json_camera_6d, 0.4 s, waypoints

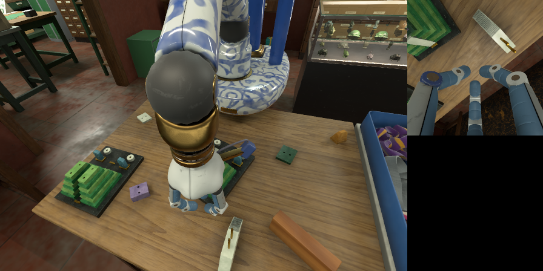R -4 130 378, 7 71 70, -17 70 -70, 17, tips 0 -17 147, 14 8 146, -15 8 146. Base. Camera 1318, -7 -72 -69
{"arm": {"position": [-0.004, 0.130, 0.378], "rotation": [0.983, 0.066, -0.169, -0.167, 0.699, -0.695], "gripper": 0.017, "thumb": [0.000, -0.017, 0.147], "index": [0.014, 0.008, 0.146], "middle": [-0.015, 0.008, 0.146]}, "base": [0.000, 0.000, 0.000]}

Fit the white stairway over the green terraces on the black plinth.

{"arm": {"position": [0.052, 0.159, 0.354], "rotation": [0.930, 0.206, -0.304, -0.361, 0.668, -0.651], "gripper": 0.018, "thumb": [0.000, -0.017, 0.147], "index": [0.014, 0.008, 0.146], "middle": [-0.015, 0.008, 0.146]}, "base": [0.000, 0.000, 0.000]}
